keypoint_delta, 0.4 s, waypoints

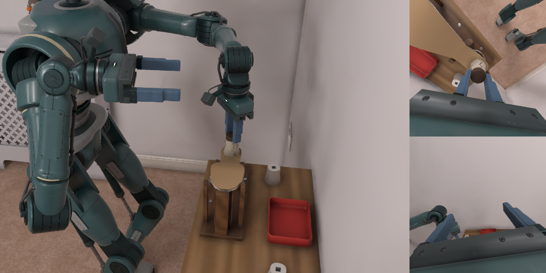R -58 335 677, 100 7 5, 5 0 -100, 110. L 73 592 876, -1 100 0, -40 -1 92, 30. Base. Camera 1594, 0 56 83, 100 0 0

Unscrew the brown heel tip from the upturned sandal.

R500500499 L500500498484500461512500541 B500500500
